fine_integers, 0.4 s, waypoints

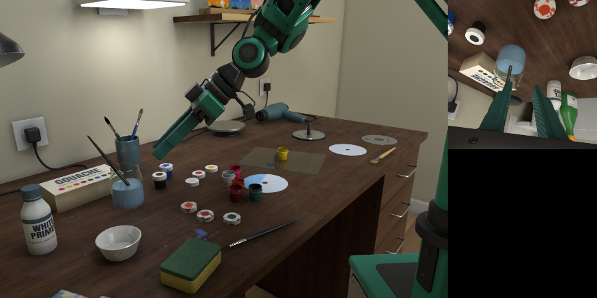R 588 533 143, -5 73 -68, -100 -10 -2, 34. Camera -122 421 377, 95 -3 -32, -4 -100 -2
58838,53315,14268,-18345,16484,7697,3359

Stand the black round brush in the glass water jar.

52353,40435,11347,-22305,15577,6239,3359
